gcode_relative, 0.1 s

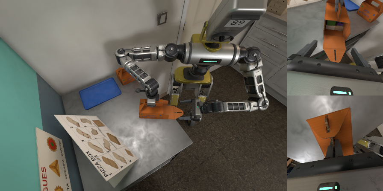R 298 -321 946, 0 0 -100, -100 -3 0, 4. L 306 -121 923, -10 -86 -50, -99 12 0, 110. Base. Camera 723 -297 1696, -55 -9 -83, -11 99 -4

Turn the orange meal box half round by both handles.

T1 G91 G1 X0.0 Y0.0 Z0.0 A0.0 B0.0 C0.0 S5.4
